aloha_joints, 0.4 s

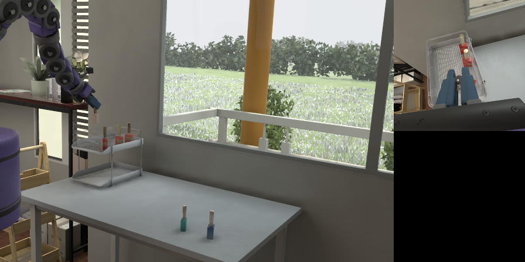R joints 25 11 10 29 39 -10 138, 559 -377 356, 52 -56 -64, -73 -68 0, 12. Torso joints 182. Base. Camera -1369 -445 617, 96 -19 -18, -18 -98 5
[0.431, 0.192, 0.177, 0.510, 0.685, -0.179, 2.413, 0.12, 0.182, 0.000, 0.000, 0.000]

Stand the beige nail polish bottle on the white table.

[0.559, 0.176, 0.232, 0.552, 0.651, -0.237, 2.424, 0.00, 0.182, 0.000, 0.000, 0.000]
